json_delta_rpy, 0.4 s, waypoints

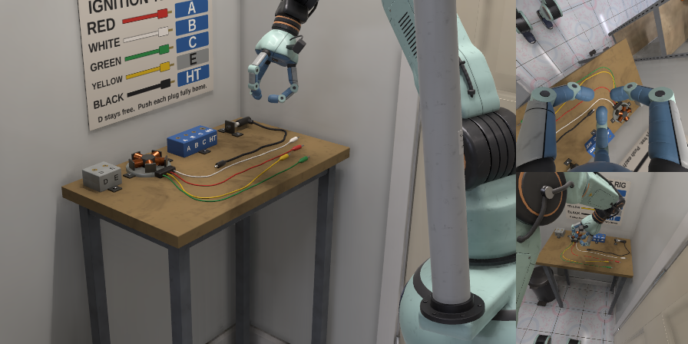R 483 -84 1004, -3 54 -84, 84 47 27, 26, tips 0 -21 132, 18 11 132, -18 10 133. Base. Camera -468 1066 1480, 59 -71 -40, -77 -64 1

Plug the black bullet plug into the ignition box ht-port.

{"arm": {"position": {"x": 1.2, "y": -0.3, "z": -0.8}, "rotation": {"roll": 0.0, "pitch": 0.1, "yaw": 0.1}, "thumb": {"thumb_x": 0.0, "thumb_y": -0.1, "thumb_z": 0.1}, "index": {"index_x": 0.3, "index_y": 0.1, "index_z": 0.2}, "middle": {"middle_x": -0.6, "middle_y": 0.0, "middle_z": 0.0}}, "base": {"forward": 64.5, "left": -25.7, "turn_left": 0.1}}
